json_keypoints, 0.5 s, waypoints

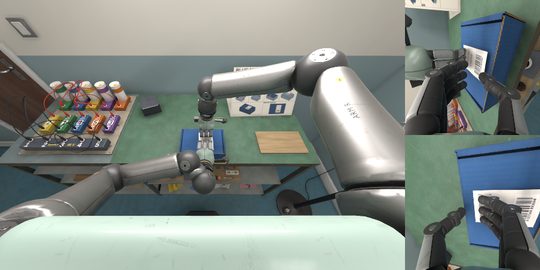R 575 -20 96, 21 0 -98, -98 1 -21, 24, tips 0 -22 145, 23 20 146, 0 20 146, -23 21 146. L 451 -13 118, 84 -3 -54, -54 1 -84, 22, tips 0 21 145, 23 -17 146, 0 -18 147, -23 -17 146. Base. Head 0 54. Camera 127 -1 681, 58 0 -81, 0 -100 0
{"right": {"points": [550.6, -20.1, 213.7, 596.8, -19.9, 100.8, 553.8, -19.5, 91.8], "thumb": [0.0, -22.0, 144.5], "index": [23.0, 19.5, 146.4], "middle": [0.0, 19.6, 146.4], "ring": [-23.0, 21.2, 146.3]}, "left": {"points": [350.5, -8.7, 183.5, 439.6, -12.4, 100.5, 462.5, -12.7, 135.7], "thumb": [0.0, 21.4, 145.1], "index": [23.0, -17.3, 146.4], "middle": [0.0, -18.4, 147.0], "ring": [-23.0, -17.3, 146.2]}, "base": [0.0, 0.0, 0.000], "head": [-0.001, 0.949]}

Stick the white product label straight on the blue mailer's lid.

{"right": {"points": [548.9, -21.4, 207.3, 598.2, -21.6, 95.0, 548.3, -21.2, 84.6], "thumb": [0.0, -22.1, 144.4], "index": [23.0, 26.6, 148.3], "middle": [0.0, 26.5, 148.4], "ring": [-23.0, 25.1, 148.3]}, "left": {"points": [369.8, 64.7, 203.5, 447.2, 42.4, 112.2, 472.2, 35.3, 144.4], "thumb": [0.0, 20.6, 145.3], "index": [23.0, -17.4, 146.7], "middle": [0.0, -18.2, 147.1], "ring": [-23.0, -17.7, 146.3]}, "base": [-0.1, 0.2, 0.000]}
